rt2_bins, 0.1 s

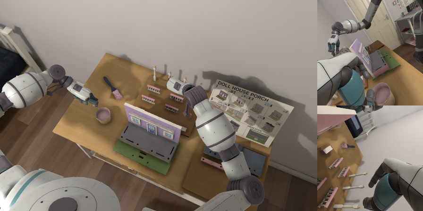R 778 -80 285, 61 -4 -79, 20 98 10, 18, tips 22 31 153, 23 84 155, 9 54 93. L 564 361 174, -1 -26 -97, 5 96 -26, 19, tips 24 -30 133, 26 -86 135, 9 -54 93. Base. Camera 79 -208 1441, 42 15 -89, 32 -95 0

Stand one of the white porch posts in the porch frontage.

0 142 116 122 129 140 130 218 128 128 128 128 128 128 128 128 128 128 128 128 128 128 128 213 128 128 128 128 128 128 128 128 128 128 128 128
